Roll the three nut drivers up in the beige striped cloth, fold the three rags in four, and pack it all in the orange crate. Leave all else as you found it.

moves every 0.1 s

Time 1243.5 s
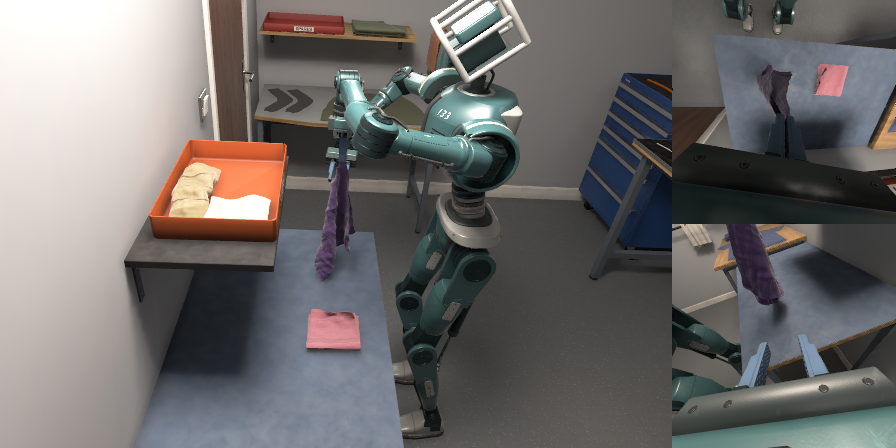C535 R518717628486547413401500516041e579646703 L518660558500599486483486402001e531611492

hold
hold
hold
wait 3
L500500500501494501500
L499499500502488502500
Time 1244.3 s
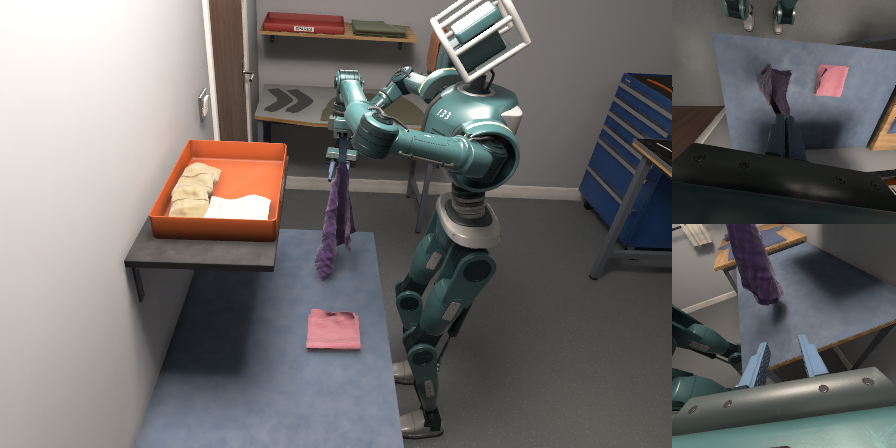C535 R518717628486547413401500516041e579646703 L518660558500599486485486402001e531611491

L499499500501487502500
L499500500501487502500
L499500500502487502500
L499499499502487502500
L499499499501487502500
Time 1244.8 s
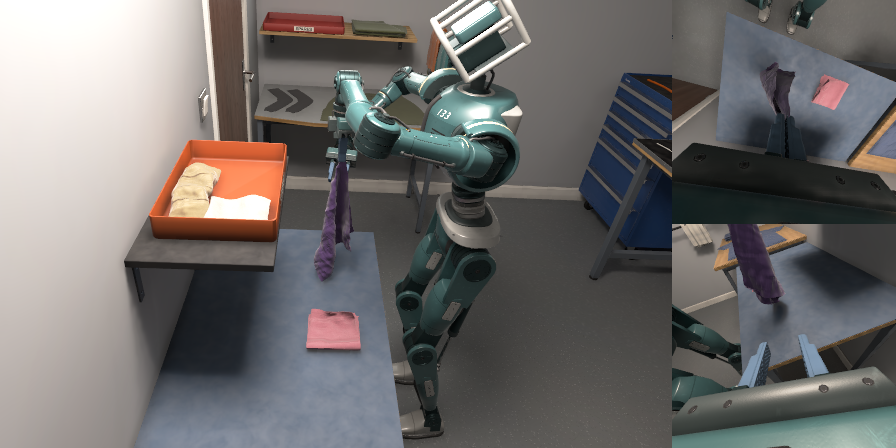C535 R518717628486547413401500516041e579646703 L518660558499599489512490401001e532611490

L499500500501487503500
L499500501501487503500
L499500500501487502500
L499500500501487502500
L499499500502488502500
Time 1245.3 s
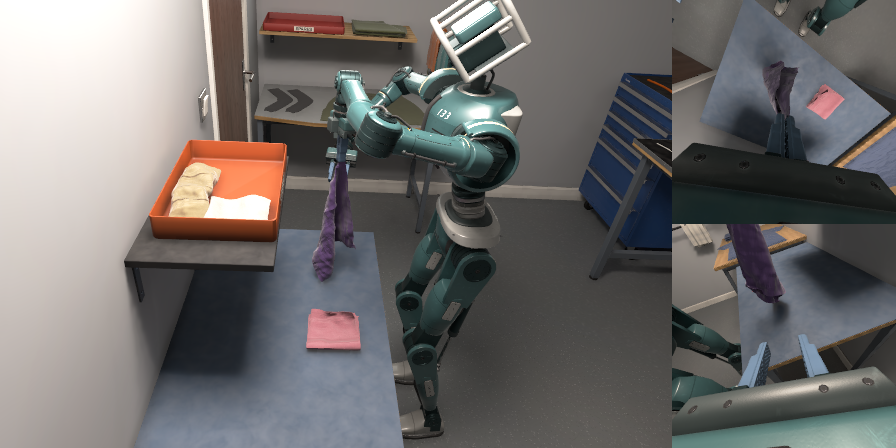C535 R518717628486547413401500516041e579646703 L517660558497600491537492408001e533609489

L499499500502488502500
L499499500502488502500
L499500500501488501500
L499500500501488501500
L499499500502488502500
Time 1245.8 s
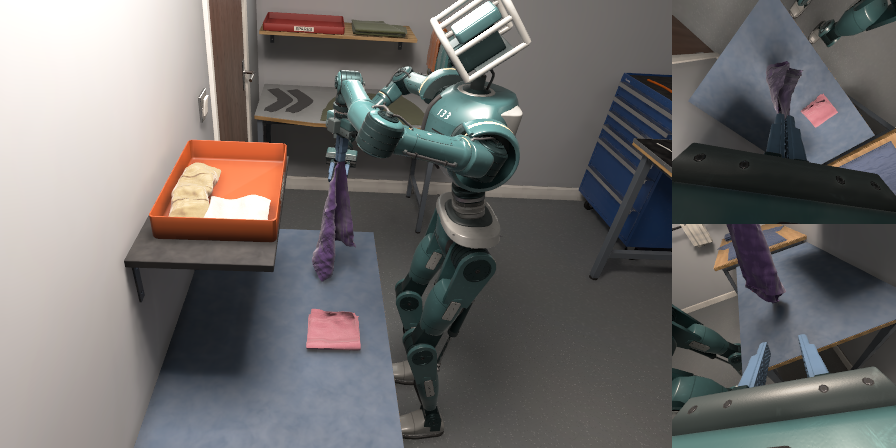C535 R518717628486547413401500516041e579646703 L517660558496600493558496418001e533609488

L500499500502488502500
L500500500502488501500
L499500500501489501500
L499500500501489501500
L499500500502488501500
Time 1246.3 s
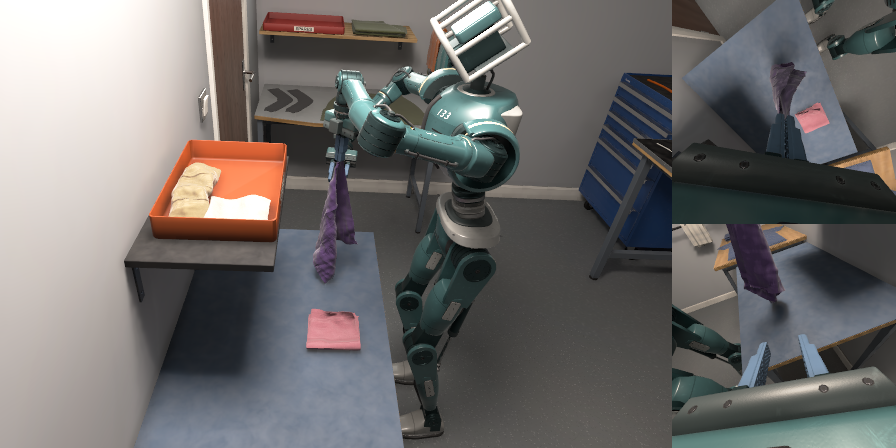C535 R518717628486547413401500516041e579646703 L516659558495600495573500432001e534608487

L499499500502488502500
L499499500501488502500
L499500500501488501500
L499500500502489501500e503495498
L500499500501493501500
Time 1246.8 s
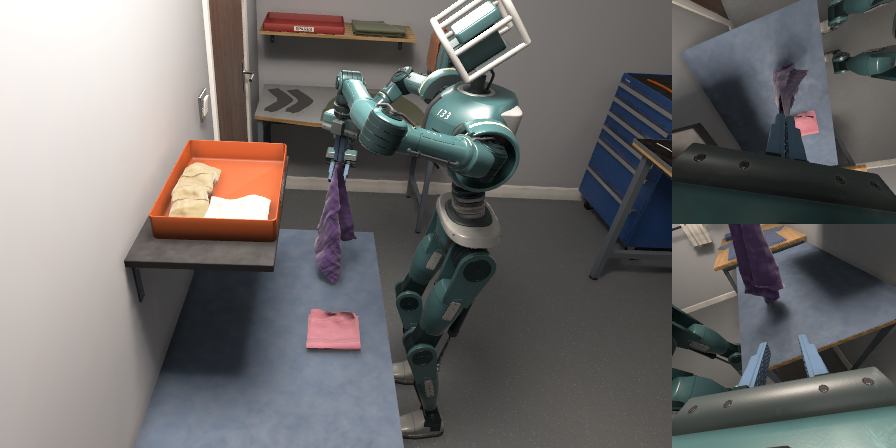C535 R518718628486547413401500516041e579646703 L516659558493600496588504452001e535606486

hold
L500500500
hold
hold
hold
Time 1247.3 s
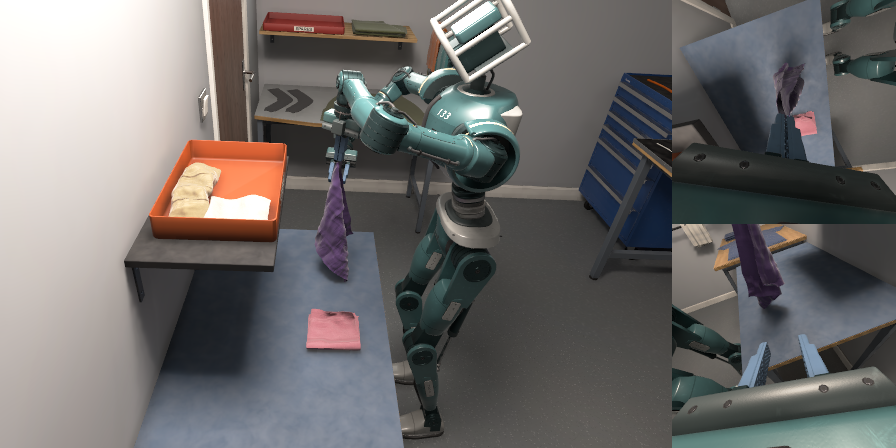C535 R518717628486547413401500516041e579646703 L516659558493600496589504454001e535606486

hold
hold
hold
hold
R508502487499505500500
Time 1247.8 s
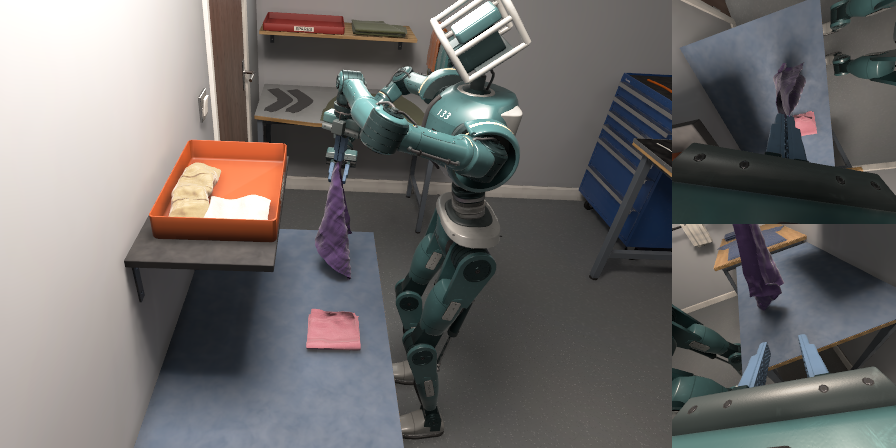C535 R518717628486547413401500516041e579646703 L516659558493600496589504454001e535606486

R517503473499510501500
R520503467498512501500
R517503468498513501500
R515504470498512501500
R514504471499510501503
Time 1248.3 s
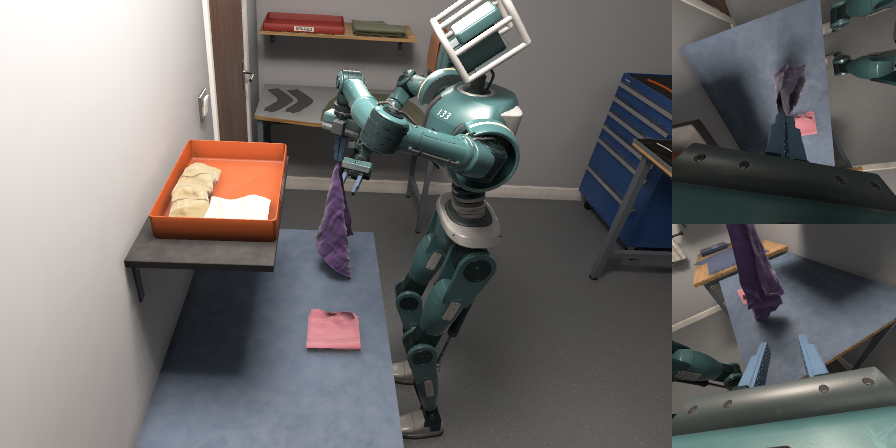C535 R527719611466543417407499537041e584650703 L516659558493600496589504454001e535606486

R512504474499509501500
R510503477499507500500
R509503480499506500500
R508503479499507501500
R510505474498510501500
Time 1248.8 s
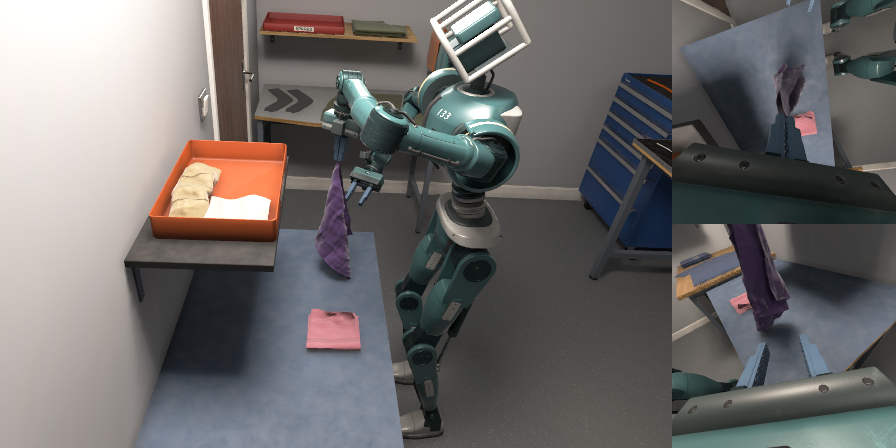C535 R532721598454542422414499550044e593666699 L516659558493600496589504454001e535606486

R510505468498512501500
R509505466499513501500
R507506465498512501500
R505506464498512501500
R504505468498511500500
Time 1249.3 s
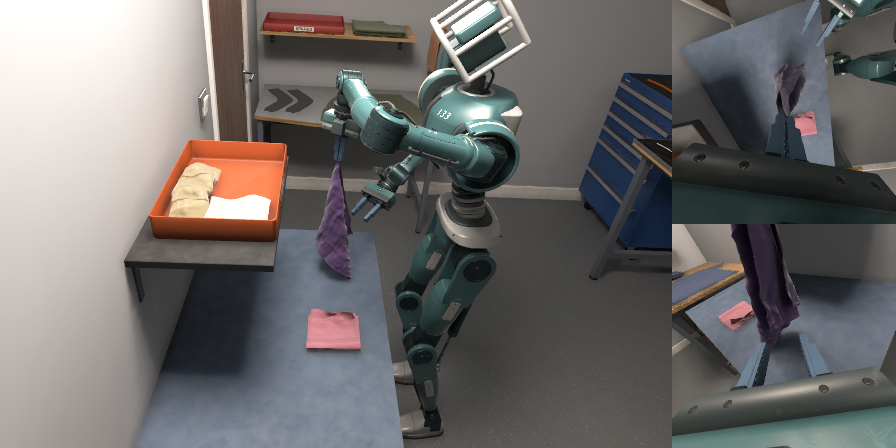C535 R536724580436538434428499569044e614693677 L516659558493600496589504454001e535606486

R502503481499507500500
R501501494
hold
hold
hold
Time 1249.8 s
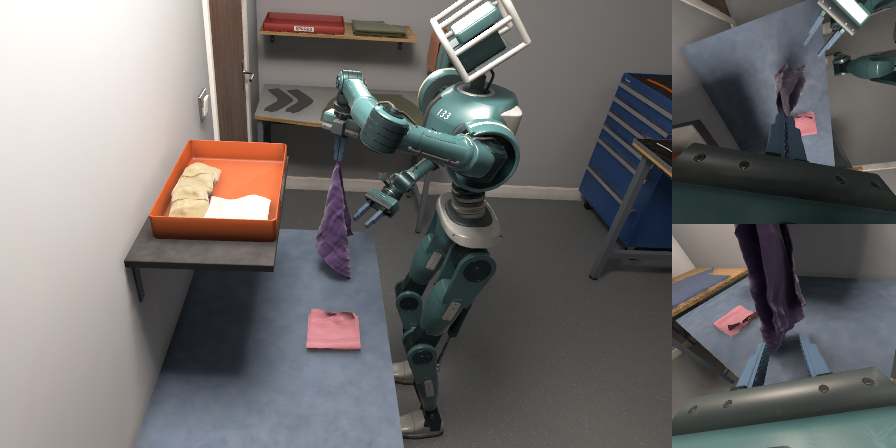C535 R537725575432538437432500574044e619698669 L516659558493600496589504454001e535606486

hold
hold
R499500499
R495503494
R490507488501500499495
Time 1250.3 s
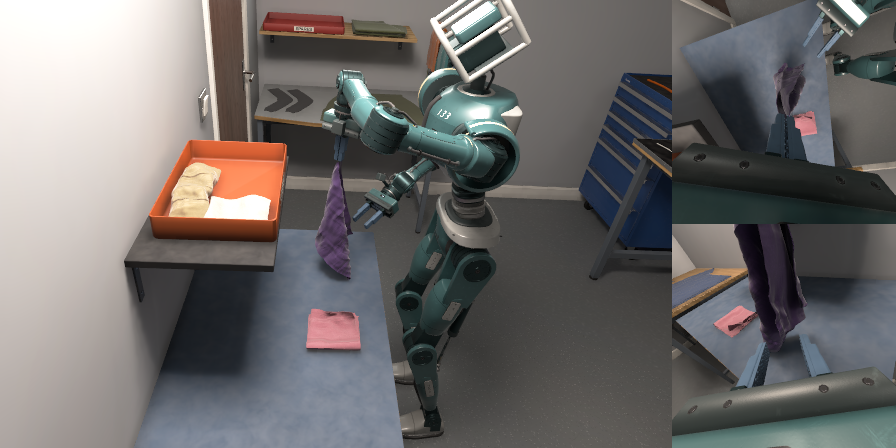C535 R536725574432538437432500574044e618698668 L516659558493600496589504454001e535606486

R487508486
R487508486501500499493e479508492
R488507487
R487507487501500499497
R487508487
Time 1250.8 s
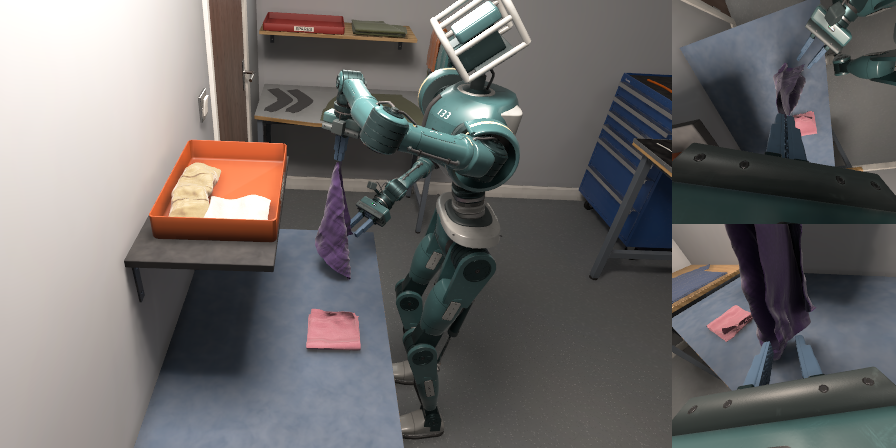C535 R529730566432540438432500574032e608703662 L516659558493600496589504454001e535606486

R488507488
R493503493
hold
R500500500
R500500500500500499468
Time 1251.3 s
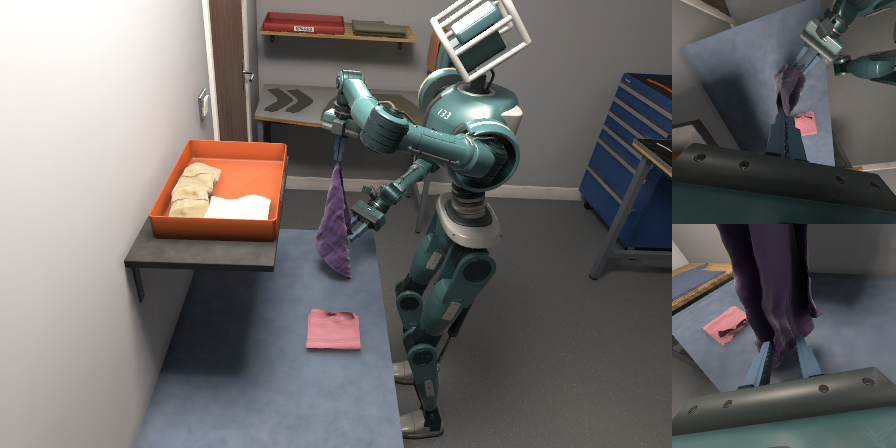C535 R525731563433540438432500574032e605705658 L516659558493600496589504454001e535606486

hold
hold
hold
hold
hold
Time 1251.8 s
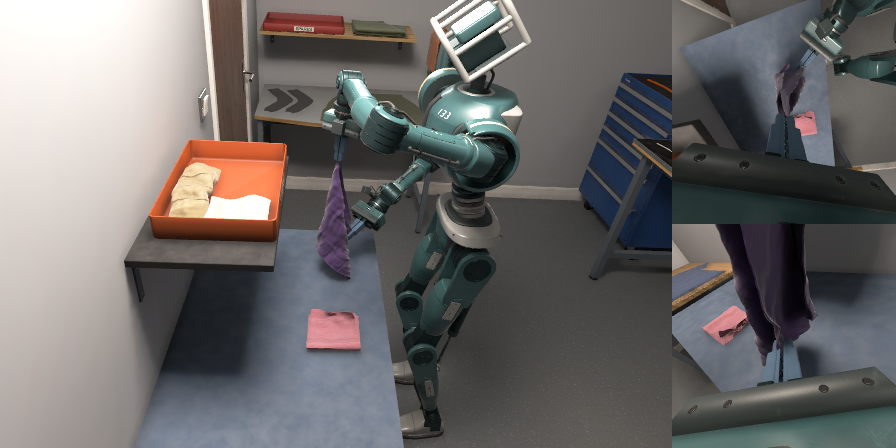C535 R525731563433541438432500574002e604705659 L516659558493600496589504454001e535606486

hold
hold
hold
hold
hold
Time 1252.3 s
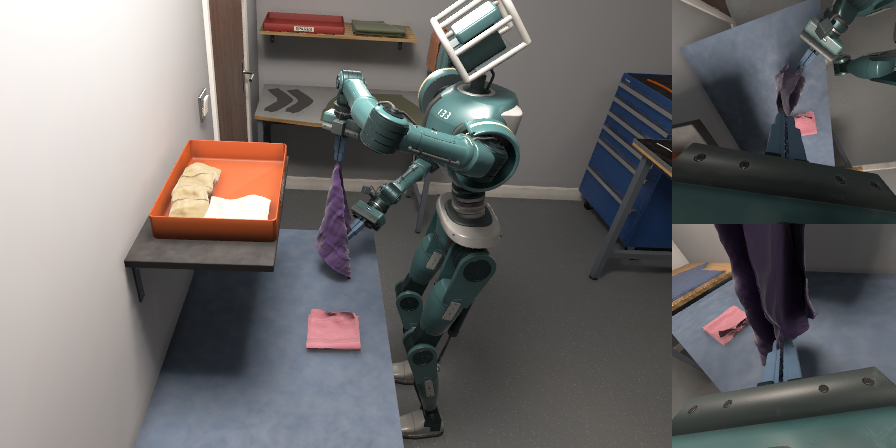C535 R525731563433541438432500574002e604705659 L516659558493600496589504454001e535606486

hold
hold
hold
R501499506501494500500 L500500498501500500500
R501497511501489500500 L500500495501499500500
R501496514500488500500e464477539 L499500495
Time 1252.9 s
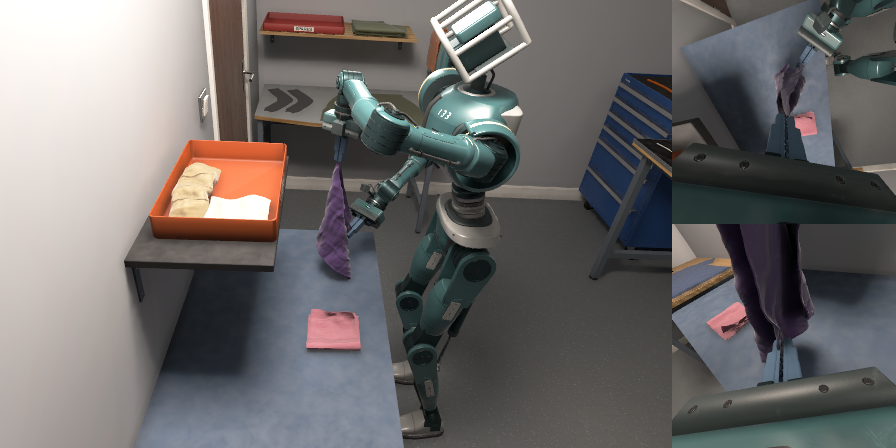C535 R526731565438541433427500568002e598702666 L516659557493600497589505454001e536606485

R502496514500488500500 L499501495500499500500
R502496514501487500500 L499501494501499501500
R502495514501487500500 L500501494
R502495514500488499500 L500501495
R502494514500488499500 L499501495500499500500
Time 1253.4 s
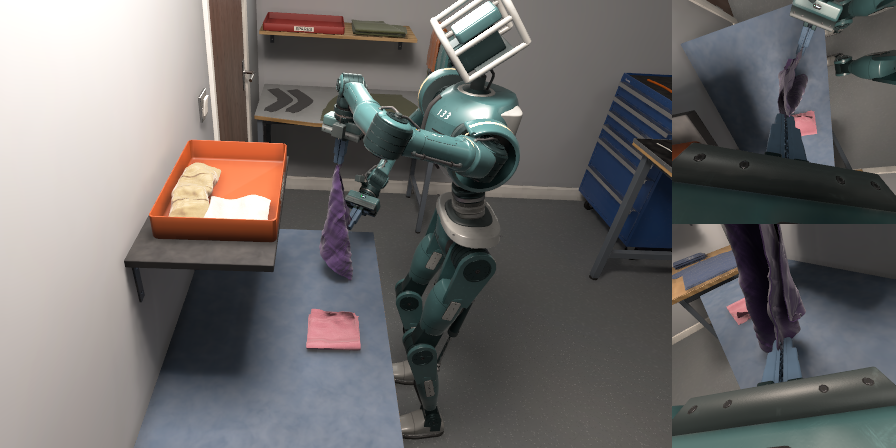C535 R527728573455542421413500549002e581686683 L516660554492600498589506455001e537607482

R502494514501487500500 L499502494
R502494514501487500500 L500503494501499500500
R501494514501488500500 L500503495501499500500
R501494513501488500500 L500502495501499501500
R501494513501488500500 L500503496
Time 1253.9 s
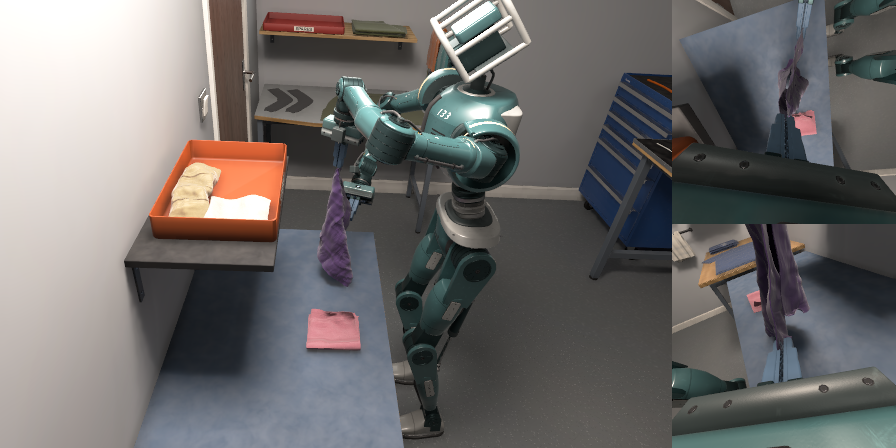C535 R528725581475543413404499528002e564665690 L515661551491600499590507457001e538608478

R501493513501487499500 L500504496501499500500
R501492513501487499500 L500504496
R500492512502488500500 L500503495500499500500
R499489511505493500500 L500501494501499501500
R498486510509497501500 L501500492501499501500
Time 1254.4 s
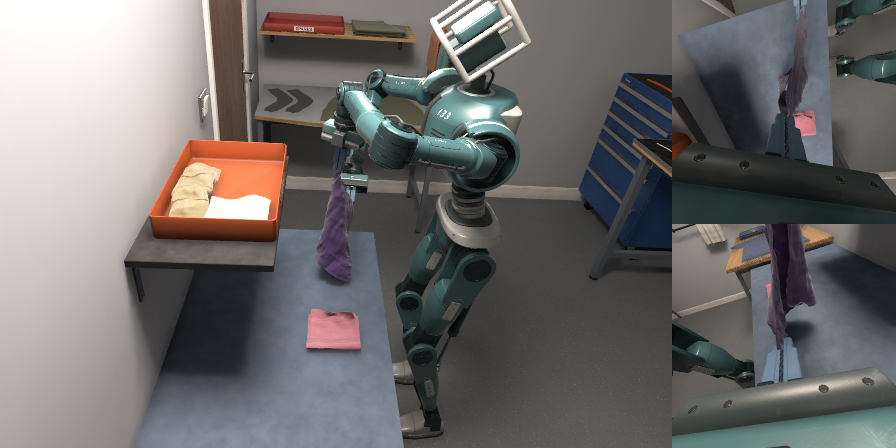C535 R528720588493546412400500508002e552645689 L515663548491600500591508459001e539609475

R497484508511499501500 L501500491501498501500
R496484507511500501500 L501501491501498501500
R497486507510500501500 L501501493501499501500
R498487506509500501500e495469493 L501501494
R497488505508500501500e499477496 L501501495501499501500
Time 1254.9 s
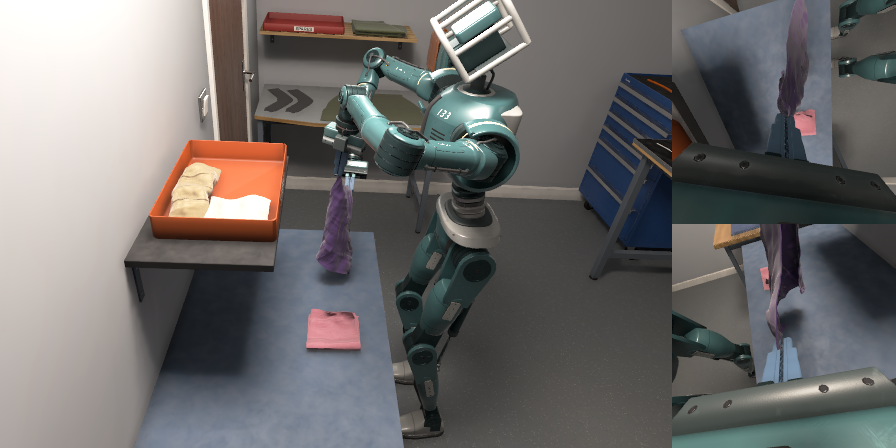C535 R527712592492563422400496507002e548625686 L516663544489599502591511461001e542610471

R498489503506499501500e501485498 L500501496
R498491503505500500500e502489499 L500501497
R498492503504500500500e503491501 L501501497
R499492502504500500500e504494502 L501501497501500501500
R498490503506500501500e504491501 L500501496501499501500
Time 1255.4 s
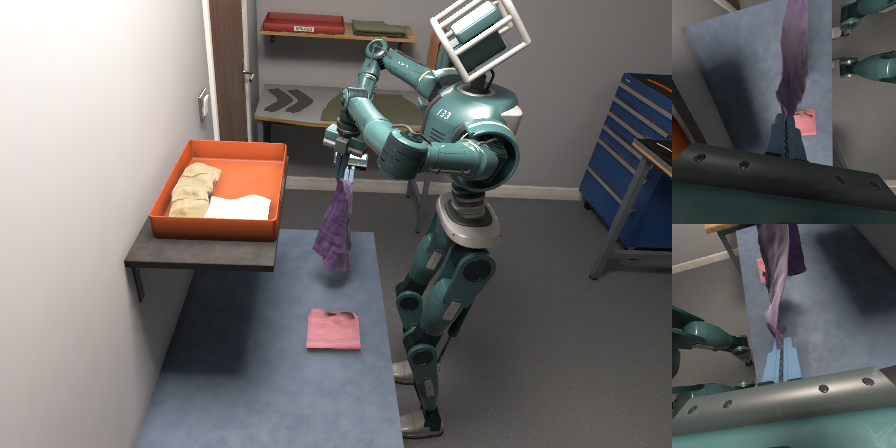C535 R526707594492570429400495506002e550619686 L516664542488599503592512462001e544611468

R497486505508500501500e503483497 L501502495501499501500
R496482506510500501500e503476494 L501502494501499501500
R496482505512500501500e502475493 L502503494501499501500
R497482505512500501500e503479493 L502504494501499501500
R497482505511501501500e504482496 L502504494501499501500
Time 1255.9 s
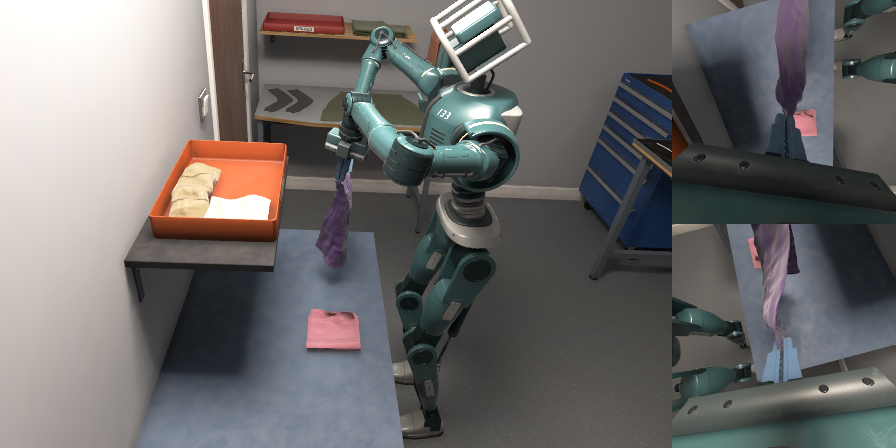C535 R523698597490582444400491504002e552607683 L517665539486599505592515464001e546613464

R497482505510501502500e505487498 L503504494502499501500
R498482504510500502500e504490498 L503504493
R498482503510501502500e503492498 L503504493501499500500
R497482503510501502500e501492497 L503504494501499501500
R497482503510500502500e500493496 L503505495501499501500
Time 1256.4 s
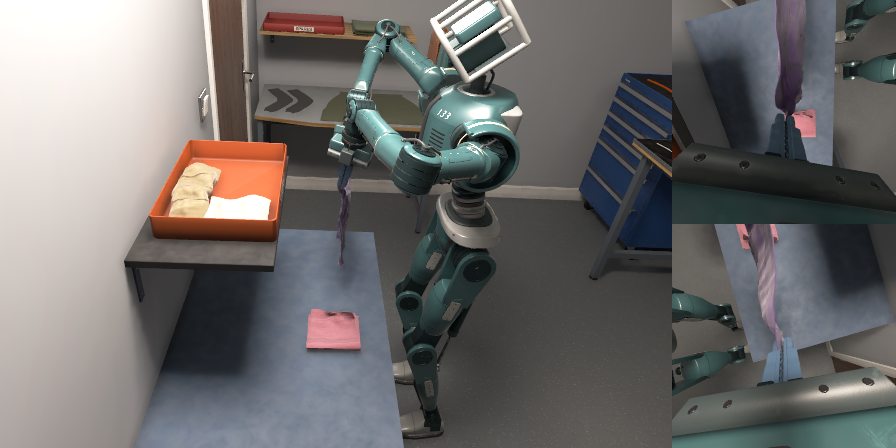C535 R522687599486591462401486504002e554601682 L518668535484599507592517466001e550615460

R498482502510500502500e499493494 L503505496501499501500
R498481501510501502500e498493493 L503505496501499500500
R497481501510501503500e496494492 L503504496501499500500
R497482501510501503500e495492490 L503505497502499501500
R497482500510501502500 L503505498
